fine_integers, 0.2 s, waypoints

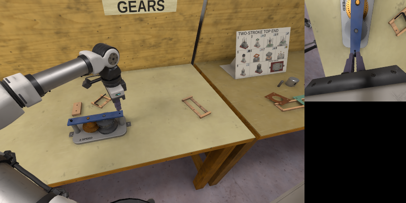R 693 -62 133, 0 0 -100, 99 11 0, 8. Base. Camera 246 -32 556, 67 -28 -68, -39 -92 0
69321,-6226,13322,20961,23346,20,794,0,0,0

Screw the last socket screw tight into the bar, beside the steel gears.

69321,-6227,13222,20961,23346,20,38,7,-1,-1
